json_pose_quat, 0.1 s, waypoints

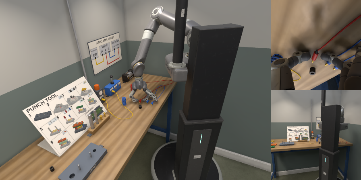R 176 354 3, -19 -2 -98, 3 -100 1, 28, tips 0 -27 156, 30 125 156, 0 24 159, -30 121 160. Base. Camera -840 387 693, 87 0 -50, -3 -100 -6
{"arm": {"position": [0.176, 0.354, 0.003], "rotation": [0.007, 0.996, 0.012, -0.093], "gripper": 0.028, "thumb": [0.000, -0.027, 0.156], "index": [0.030, 0.125, 0.156], "middle": [0.000, 0.024, 0.159], "ring": [-0.030, 0.121, 0.160]}, "base": [0.000, 0.000, 0.000]}

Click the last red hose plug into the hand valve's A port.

{"arm": {"position": [0.178, 0.354, 0.001], "rotation": [0.002, 0.995, 0.012, -0.096], "gripper": 0.040, "thumb": [0.000, -0.035, 0.159], "middle": [0.000, 0.028, 0.161], "ring": [-0.030, 0.125, 0.157]}}
